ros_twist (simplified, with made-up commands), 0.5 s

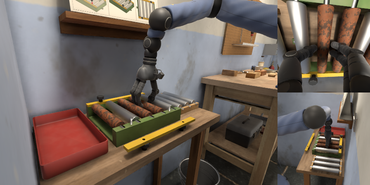R 710 -87 67, 7 6 -100, 33 94 8, 41, tips 0 -32 176, 15 31 178, -15 31 178. Base. Camera 391 475 298, 51 -82 -27, -84 -54 2

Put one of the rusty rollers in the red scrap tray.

twist: {linear: {x: -0.002, y: 0.001, z: -0.012}, angular: {x: 0.00, y: 0.00, z: 0.00}}
gripper: {position: 0.019}
thumb: {thumb_x: 0.000, thumb_y: 0.053, thumb_z: -0.020}
index: {index_x: 0.000, index_y: -0.042, index_z: -0.011}
middle: {middle_x: 0.000, middle_y: -0.042, middle_z: -0.013}
cmd_vel: {linear: {x: 0.000, y: 0.000}, angular: {z: 0.000}}
